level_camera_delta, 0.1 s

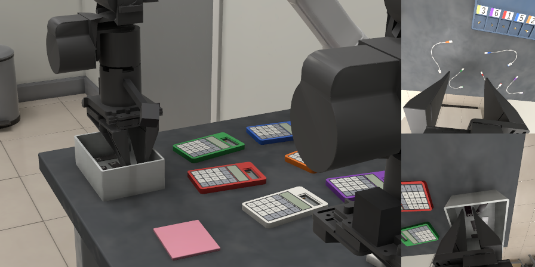R -85 415 838, 0 100 -2, -87 -1 -49, 19. L 200 322 421, 2 100 -1, 39 -2 -92, 75. Camera 434, 1 39 92, 100 -1 0

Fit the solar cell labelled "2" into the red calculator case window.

R500502501500500500499 L500500500
